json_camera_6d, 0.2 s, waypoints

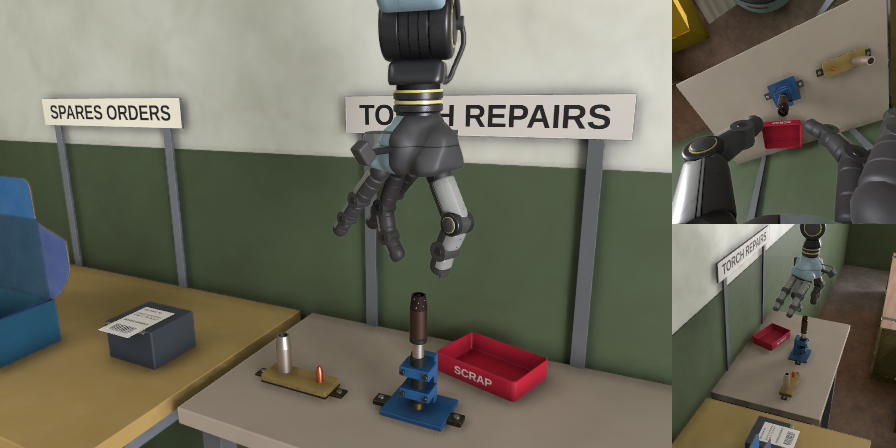R 105 35 738, 3 97 25, -59 -18 79, 56, tips 0 -41 176, 30 125 157, 0 38 178, -30 125 157. Camera 456, -3 -97 -25
{"arm": {"position": [0.105, 0.035, 0.738], "rotation": [-0.807, 0.170, -0.565, -0.589, -0.184, 0.787], "gripper": 0.056, "thumb": [0.000, -0.041, 0.176], "index": [0.030, 0.125, 0.157], "middle": [0.000, 0.038, 0.178], "ring": [-0.030, 0.125, 0.157]}}

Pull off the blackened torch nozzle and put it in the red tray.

{"arm": {"position": [0.106, 0.046, 0.739], "rotation": [-0.807, 0.170, -0.565, -0.590, -0.185, 0.786], "gripper": 0.055, "thumb": [0.000, -0.039, 0.176], "index": [0.030, 0.125, 0.157], "middle": [0.000, 0.038, 0.179], "ring": [-0.030, 0.125, 0.157]}}
